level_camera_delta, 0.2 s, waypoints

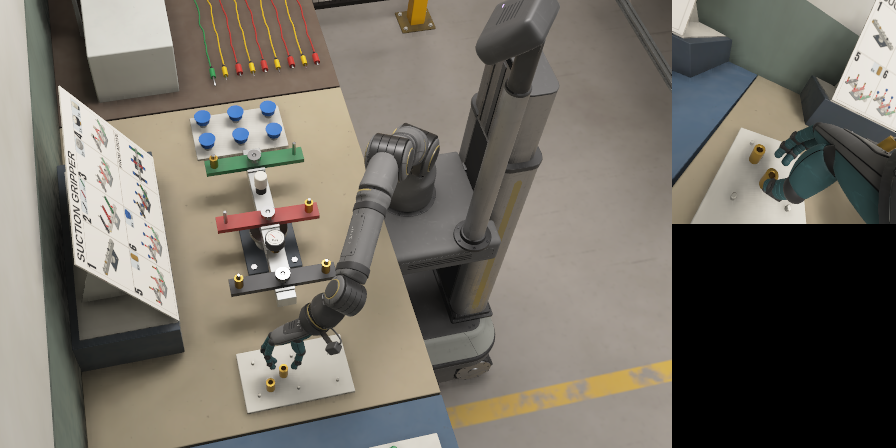R -30 1616 778, -3 96 -29, -99 0 11, 28, tips 13 19 105, 20 60 105, 5 60 105. Base. Camera 2491, 4 82 57, 100 -5 0

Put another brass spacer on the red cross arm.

R501515499500500500493t500505500i500495500m500496500 B500500500
